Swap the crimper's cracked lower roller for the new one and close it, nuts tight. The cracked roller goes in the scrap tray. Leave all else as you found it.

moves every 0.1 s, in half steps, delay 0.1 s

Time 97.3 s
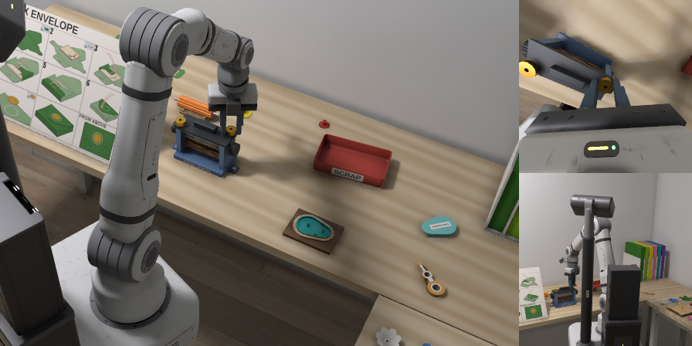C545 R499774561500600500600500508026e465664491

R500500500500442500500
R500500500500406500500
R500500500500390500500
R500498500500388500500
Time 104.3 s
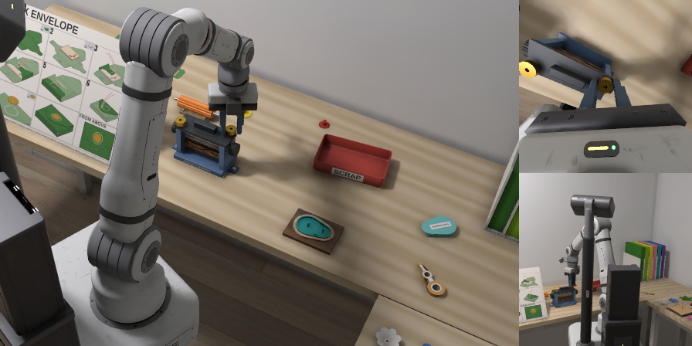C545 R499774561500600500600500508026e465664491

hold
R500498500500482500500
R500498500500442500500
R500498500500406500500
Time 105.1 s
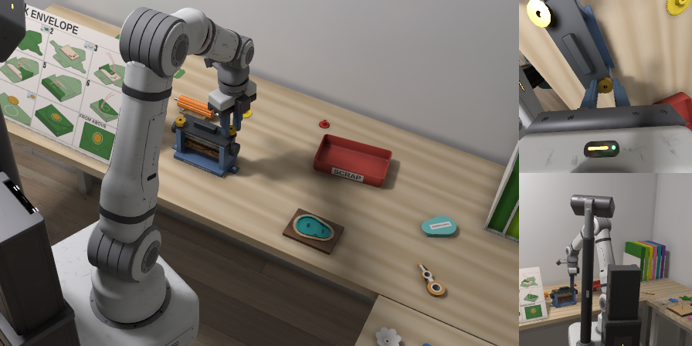C545 R499774561500600500567500575025e465664491

R500498500500388498500
R500498500500388500500
R500498500500388500500
R500498500500388500500
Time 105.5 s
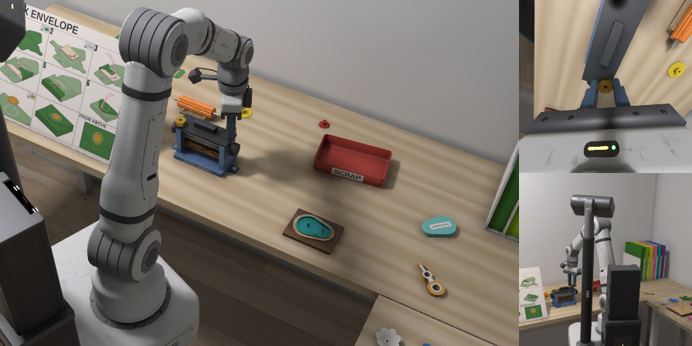C545 R499774561500600500493500600025e465664491

R500498500502388500500
R500498500500388500500
R500498500500388500500
R500498500500388500500
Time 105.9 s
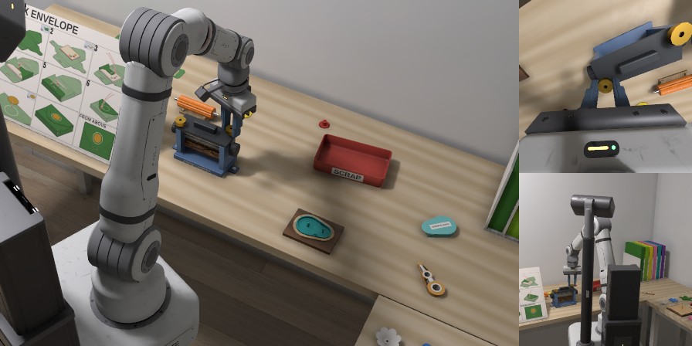C545 R499773561500600500424500565024e465664491

R500498500500388500500
R500498500502386500500
R500498500502386500500
R500498500500388500500
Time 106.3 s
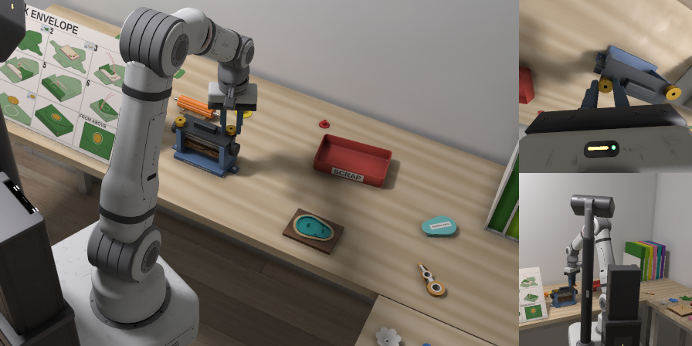C545 R499773561500600500401500490024e465664491

R500498500500388500500
R500498500502388500500
R500496500502388500500
R500496500502388500500
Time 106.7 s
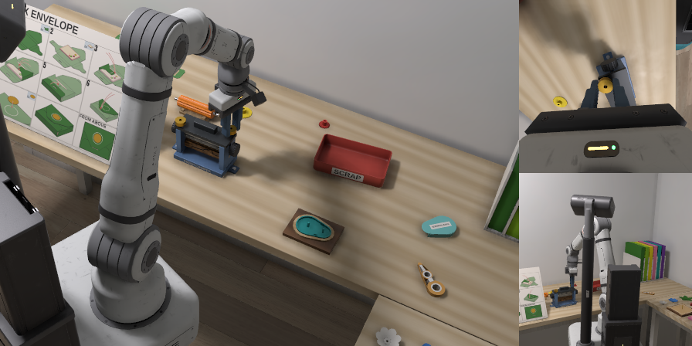C545 R499773561500600500438500422024e465664491

R500494500502388500500
R500492500502388500500
R500492500502388500500
R500496498500404500500
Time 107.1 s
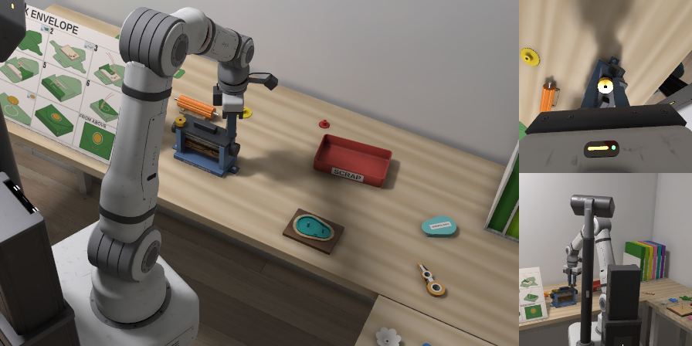C545 R499773561500600500513500401024e465663491

R500500500500446500500
R500500500500482500500
hold
hold
